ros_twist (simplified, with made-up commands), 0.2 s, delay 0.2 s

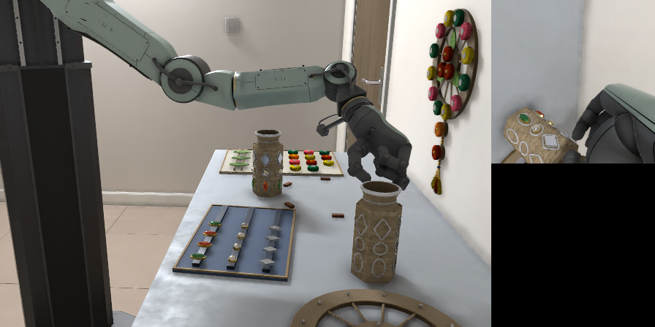R 703 440 148, 54 -69 -48, 59 72 -38, 7, tips 22 38 129, 24 75 131, 8 52 89, -13 49 79. Camera 1261 -188 431, -82 50 -29, 52 85 1

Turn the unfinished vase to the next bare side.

twist: {linear: {x: 0.002, y: 0.000, z: 0.051}, angular: {x: 0.58, y: 0.21, z: -0.32}}
gripper: {position: 0.007}
thumb: {thumb_x: 0.000, thumb_y: 0.000, thumb_z: 0.000}
index: {index_x: 0.000, index_y: 0.000, index_z: 0.000}
middle: {middle_x: 0.000, middle_y: 0.000, middle_z: 0.000}
ring: {ring_x: 0.000, ring_y: 0.000, ring_z: 0.000}
